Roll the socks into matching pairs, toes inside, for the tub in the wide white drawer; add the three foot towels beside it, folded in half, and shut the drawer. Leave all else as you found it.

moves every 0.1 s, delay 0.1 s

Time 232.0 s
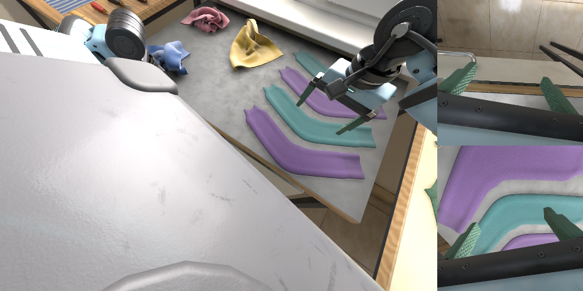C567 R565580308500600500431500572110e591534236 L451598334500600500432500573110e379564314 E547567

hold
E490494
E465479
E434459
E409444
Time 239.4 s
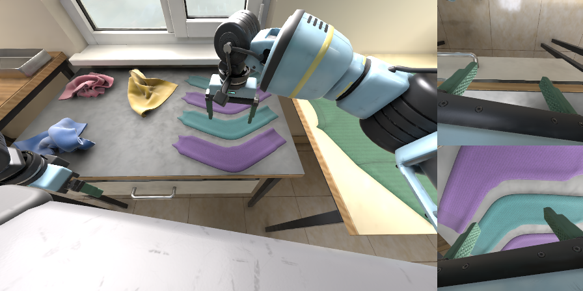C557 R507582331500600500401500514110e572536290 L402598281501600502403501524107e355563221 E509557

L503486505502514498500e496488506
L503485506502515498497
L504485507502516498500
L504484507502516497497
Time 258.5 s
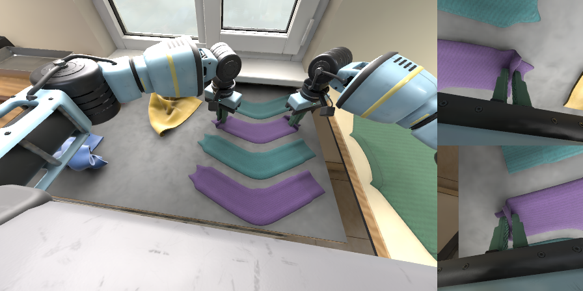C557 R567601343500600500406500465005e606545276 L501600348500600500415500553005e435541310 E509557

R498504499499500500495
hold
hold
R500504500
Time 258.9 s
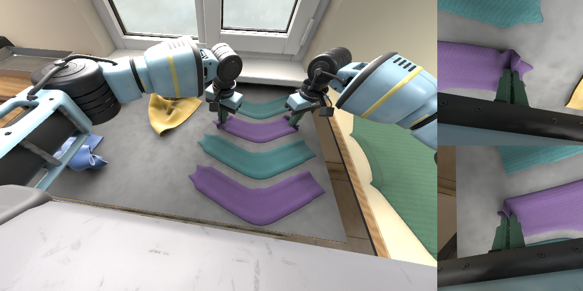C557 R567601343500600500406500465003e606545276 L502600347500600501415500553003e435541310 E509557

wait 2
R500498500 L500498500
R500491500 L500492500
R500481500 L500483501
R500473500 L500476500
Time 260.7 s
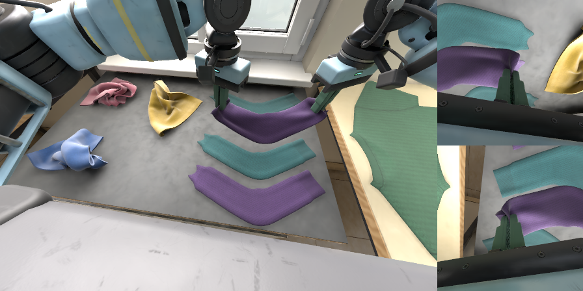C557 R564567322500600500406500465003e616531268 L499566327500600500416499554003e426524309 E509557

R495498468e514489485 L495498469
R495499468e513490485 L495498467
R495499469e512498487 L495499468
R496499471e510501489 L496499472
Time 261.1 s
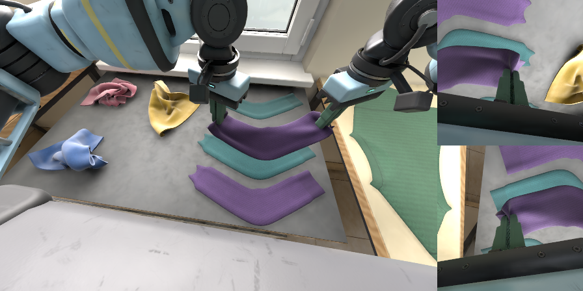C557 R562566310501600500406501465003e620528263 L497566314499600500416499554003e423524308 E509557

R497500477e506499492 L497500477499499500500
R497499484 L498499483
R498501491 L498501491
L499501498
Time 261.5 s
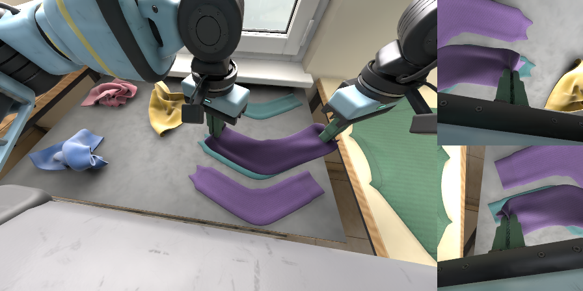C557 R561567301500600500406500465003e624528259 L496566305499600500415500553003e421524308 E509557

hold
hold
hold
hold
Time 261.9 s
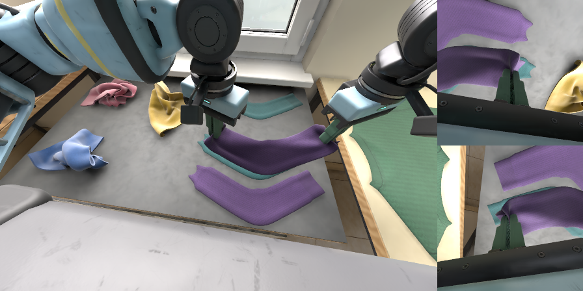C557 R561566300500600500406500465003e624528259 L496566305499600500415500553003e420524308 E509557

hold
hold
hold
hold
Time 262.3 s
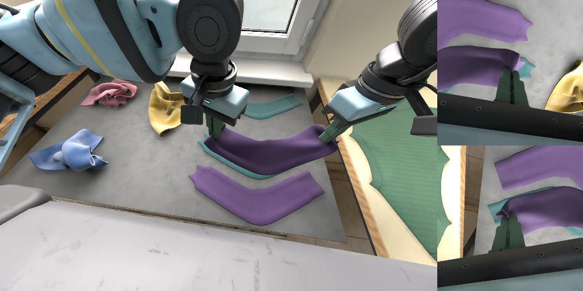C557 R561566301500600500406500465003e624528259 L496566305499600500415500553003e420524308 E509557

hold
hold
R499500495 L499500494
R498500488 L498501488
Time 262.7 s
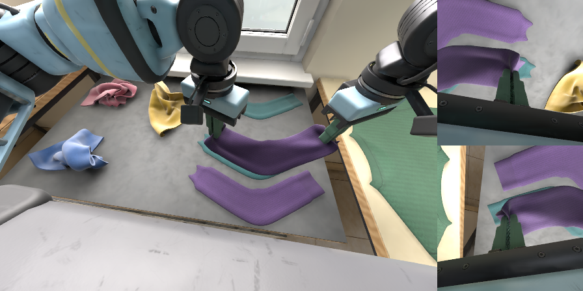C557 R560566300500600500406500465003e624528259 L496566304499600500415500553003e420523308 E509557

R498501482 L497502482
R497503479 L496503478500500499500
R496506476 L496505476
R496508475 L496507475
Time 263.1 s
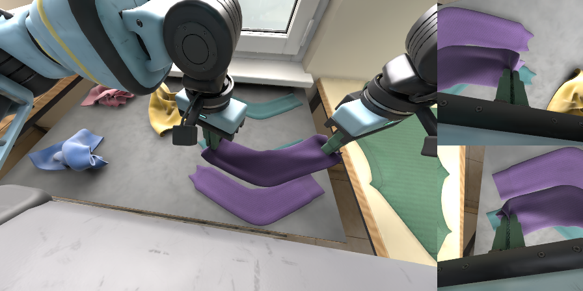C557 R559567292500600500406500466003e626528257 L494567297500600500415500553003e419524308 E509557

R497509477 L497509477500501500500
R497511480 L497510479
R497513482 L497513481
R498516484 L497516483
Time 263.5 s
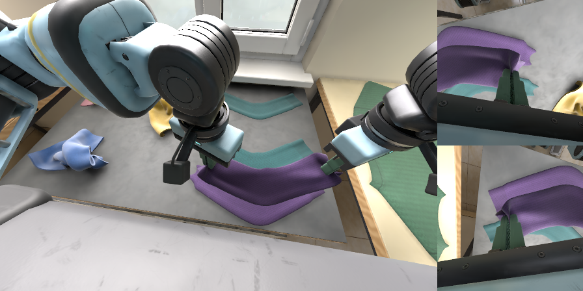C557 R558573282500600500406500465003e628531253 L493572286500600501416500554003e420526308 E509557

R498521486e504507494 L498521485e503508502
R498525488500499501500e504508494 L498524488e502509501
R499525494 L499525494
R500525499500500500500 L500525499
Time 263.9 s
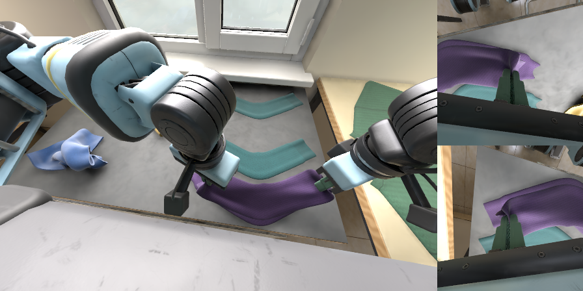C557 R557581277500600500406500465003e630533251 L492581281500600501416500554003e421529308 E509557

R501525505 L501525505
R502525509 L501525509
R502522510 L501522510
R501519509 L501519509
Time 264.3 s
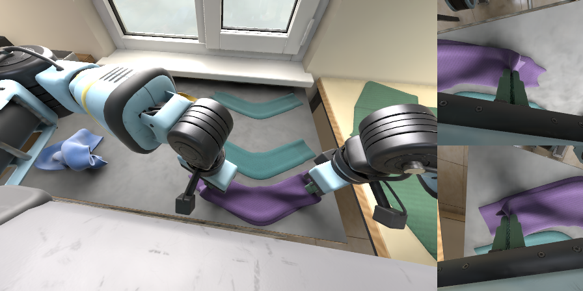C557 R558592279500600500406500465003e630539251 L492592284500600500416500554003e420536308 E509557

R501514508 L501514508
R501510506 L501510506
R501505503 L501505503
hold
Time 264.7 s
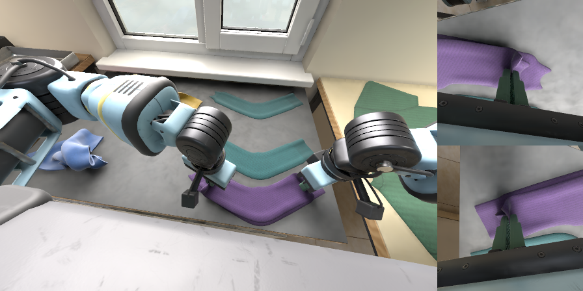C557 R558598282500600500406500465003e629542251 L493597287500600500416500554003e419540308 E509557

R500500500
hold
R500500500500500500510 L499500501500500500510
R502500501500500500506 L498500502500500500506
R505500502500500500516 L496500503500500500515
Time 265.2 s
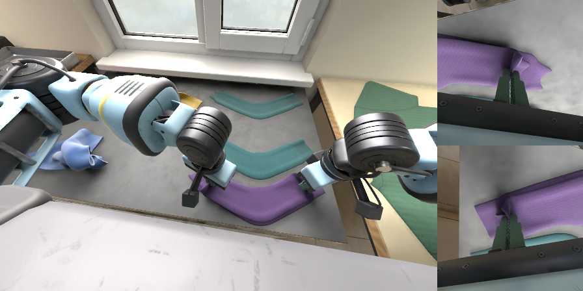C557 R558598282500600500406500465013e629543251 L493598287500600500416500554013e419540308 E509557

R508499503 L493499504
R509499503500500500535 L492499505500500500533
R508499503 L493499505
R506498503 L495498503499500500500
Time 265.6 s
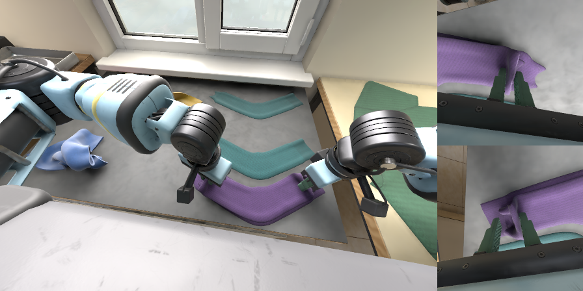C557 R561598283500600500406500465039e630542249 L490597289500600500416500554023e416540307 E509557

R503492501 L497492502
R501486500 L499486501
R500481500e499489502 L500481500
R500478500e499487502 L500479500
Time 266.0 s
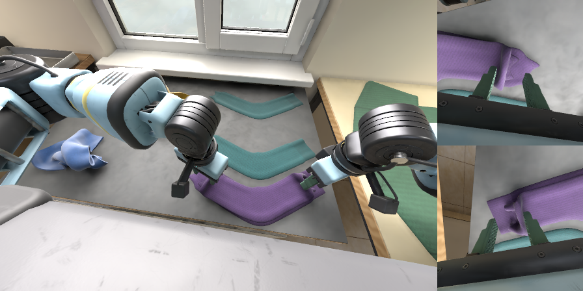C557 R563594284500600500406500465045e631541248 L489594290500600500416501554046e414538307 E509557

R500480500 L500480500
R500485500 L500485500
R500492500 L500492500
hold
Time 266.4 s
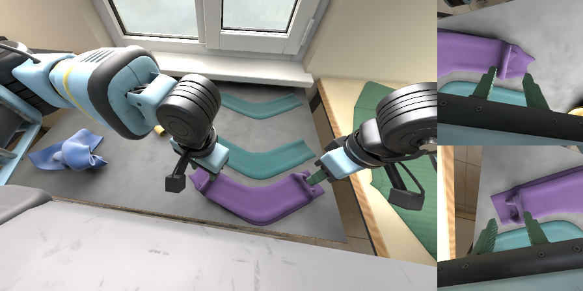C557 R563586284500600500406500465045e631536248 L489586290500600500416501554046e414534307 E509557

L500500500
hold
R500500502 L500500502
R501500509501501500500 L501500509501500499500
R502500518502502500500 L503501518503500499500e496497500
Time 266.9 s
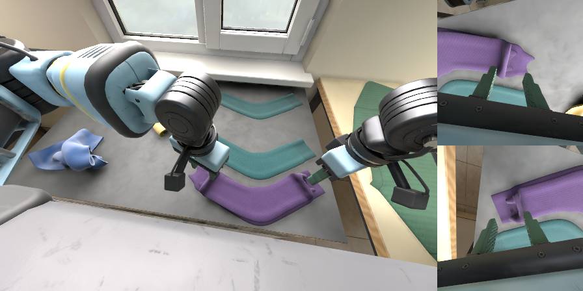C557 R563585285500600500406500465045e631536249 L489585290500600500416501554046e414533307 E509557

R503501529504502501500 L504501529504500498500e497497499
R505501537506502501500 L506500538504500497497e496499499
R506500543506503502500 L507500544505500497497e497500499
R506500547507504502497 L507500548506500497500e500501500
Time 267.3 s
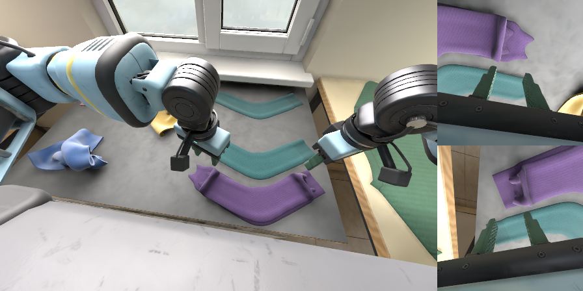C557 R564585296499600506405501468045e629537251 L491585302503600504416501554043e412532307 E509557

R506501548507504501500 L507500548507500496500e500501500
R506501547507503501500 L507501547507500496500e500502500
R506500546508503502500 L507500547507500496500e504502501
R506501545508504502500 L508501545506500496500e504503501
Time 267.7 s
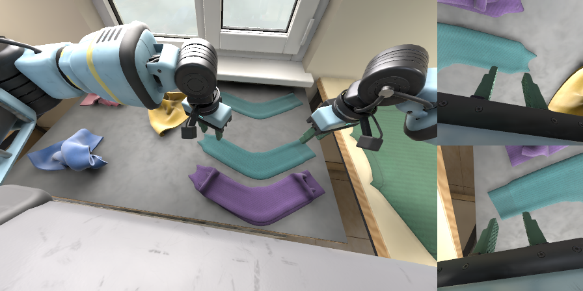C557 R566586317497599515404501473042e626537257 L493585323509599513416500554043e413533307 E509557

R506501545507504501500 L508501545506500496500e507503502
R505501544508503501500 L508500544507500496497e508503502
R506502543508503502500 L507501542507500496497e508504502
R506500542508504502497 L507500541506500496500e510503502
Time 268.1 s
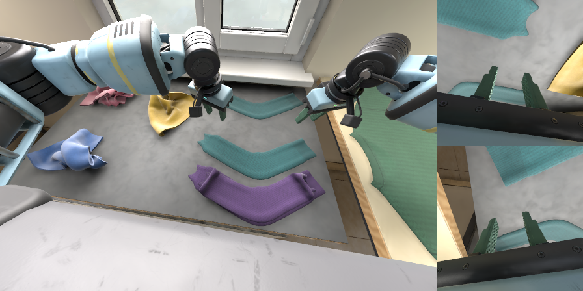C557 R569586339495596527402501479042e620539264 L497585345515596523416500554040e417534308 E509557

R506501541507504502500 L507501541506500496500e511504502
R505503541507503501500 L508502541507500496500e513505502
R506507540506502501500 L508506539505500497500e516506502
R505511538 L507510537503500498500
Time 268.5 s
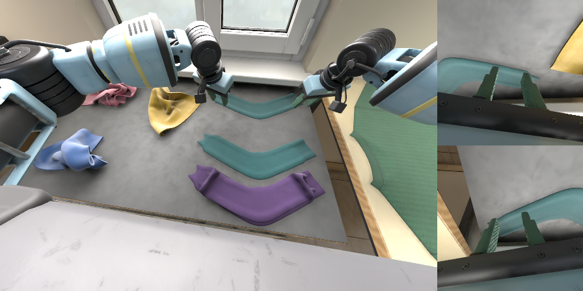C557 R571587355494593535401500484039e615540269 L499586361519593531416500554040e421536309 E509557

R505517533502501500500 L506518533
R504522529 L505522528
R504521522 L504521521
R502515515 L504515514
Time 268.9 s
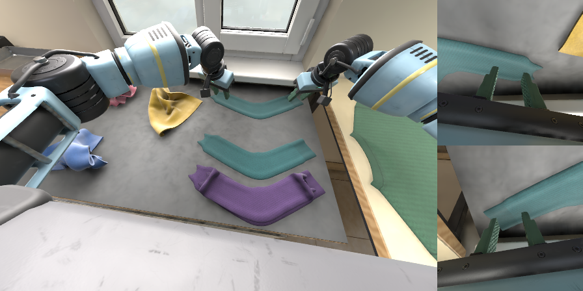C557 R574596371494592538401500485039e603544278 L501594377521592532416500554040e432542309 E509557

R501507508 L503508507
L501502502
hold
hold
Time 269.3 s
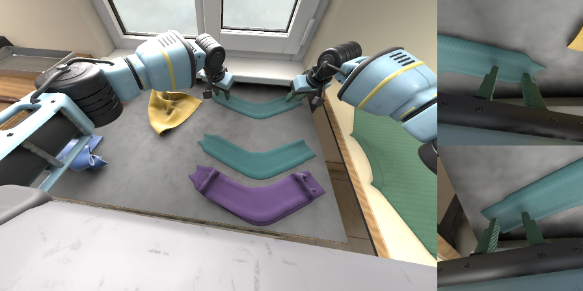C557 R574598374494592538401500485039e601545279 L502597379521592533416500554040e435543309 E509557

hold
hold
R500501500 L500501500
R500502500 L500502500
R500503500 L501503500
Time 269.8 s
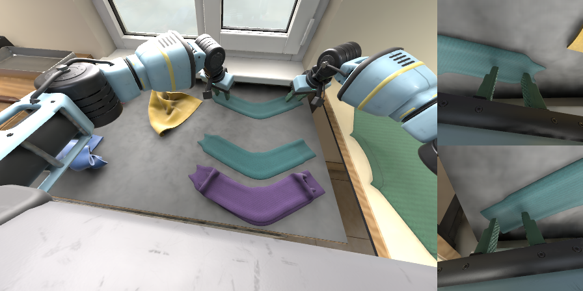C557 R574598374494592538401500485039e601545279 L502597379521592533416500554040e434543309 E509557

R500503500 L501504500
R500504500 L500504500
R500504500 L500504500
R500503500 L500504500
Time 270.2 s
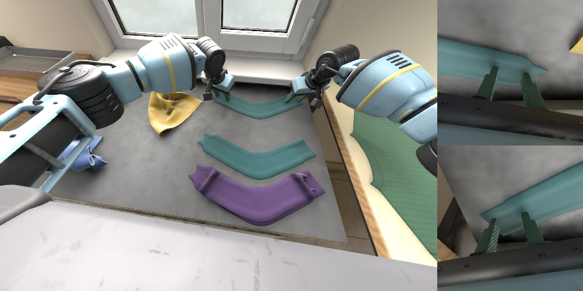C557 R574600374494592538401500485039e601546279 L502599379521592533416500554040e435544309 E509557

R500503500 L500504500
hold
R500503500
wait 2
R499504500499500500495 L500504499500500500495
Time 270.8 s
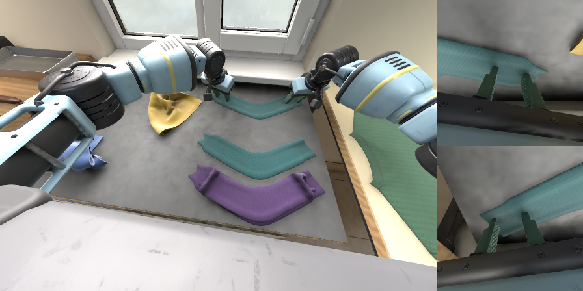C557 R574600374494592539401500485039e601546279 L502599380521592533416500554040e435544309 E509557

R498504499 L501504499
R497504499500500500495 L502504499500500501495
R497504500 L503505498
R497504500499500500495 L503505498499500500495
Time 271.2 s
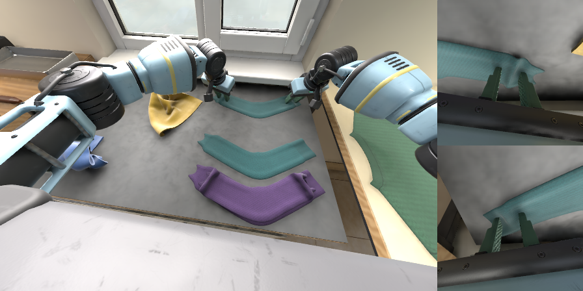C557 R574600374494592539401500485029e601546279 L503599379521592534415500553030e435544309 E509557

R496504500 L503504498
R497504499500500500495 L502505498499500500495
R496504499 L504505497
R497504499499500500495 L503504498500500501495
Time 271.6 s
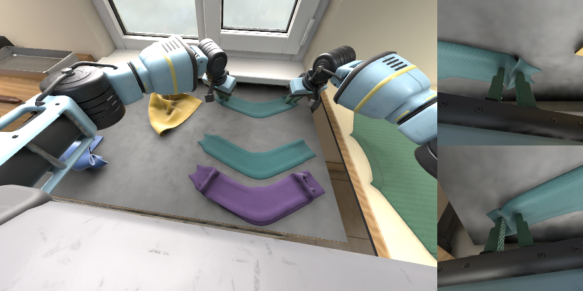C557 R572600373494592539401500485020e600546279 L504599379521592533415500553020e435545309 E509557

R496505500 L503504498
R497505500499500500493 L503505498499500500493
R496504499499500500493 L503505498499500500493
R498504499499500500495 L501504499499500500495
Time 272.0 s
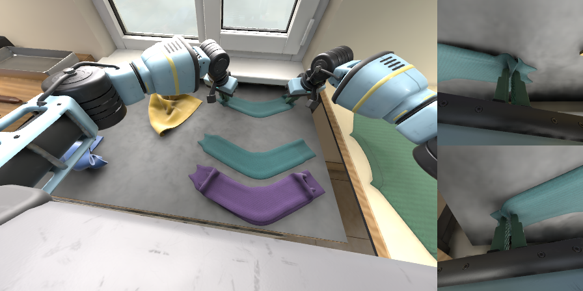C557 R571600373495592539401500485006e600546279 L505599378521592533415500553006e436545309 E509557

R498505500
L500505500
hold
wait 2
R499498499 L500499499
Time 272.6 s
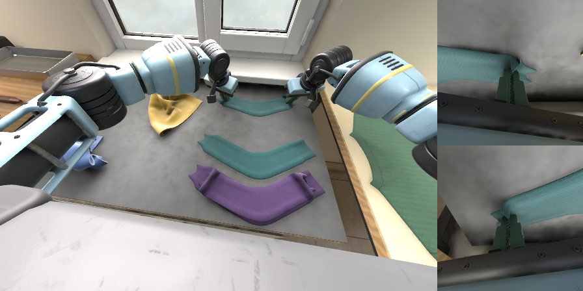C557 R571600373495592539401500485003e600546280 L506599378521592533416500553003e436545309 E509557

R499491499 L500492499
R500481498500499500500 L500482498
R499474495 L499475495
R499471491 L499472493
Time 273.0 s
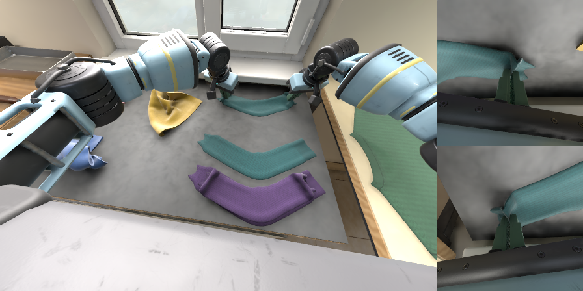C557 R570593372494592538401500484003e601543279 L505592376521592533416500553003e434541309 E509557

R499472489500500501500 L498473490500500501500
R498472484 L497473485
R497472479 L497472480e485483500
R496474474 L496473475e482483499
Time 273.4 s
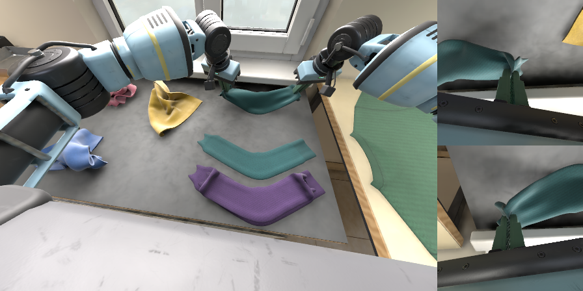C557 R569582366494592539401500484003e606539276 L505582371520592533416499554003e431537309 E509557

R495477471 L496477471e481486498
R495483470 L496483470
R495488470 L495488469499500500500
R496495469 L495494469
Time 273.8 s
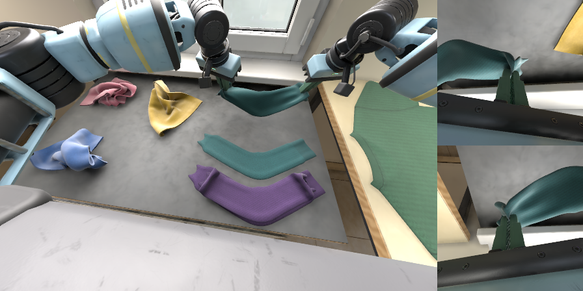C557 R567573353494592539401500484003e614535270 L503572358520592533416499554003e423531309 E509557

R495499468 L495498468
R495501467 L495501467
R495500466 L495501466e487497497
R495500465 L495500465499500499500e489496497
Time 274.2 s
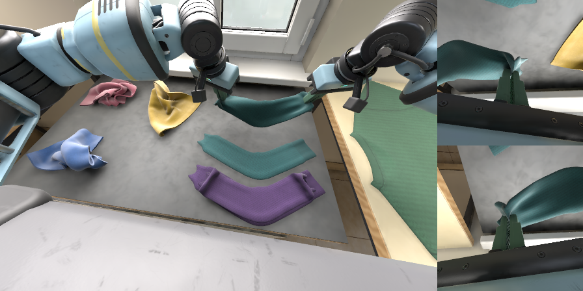C557 R565572337494592539401500484003e622535261 L500571342520592533416499554003e415530307 E509557

R495501465 L495500464e489498497
R495501466 L495500465e492500498
R495501467 L495500467e493498498
R495503468 L495502469
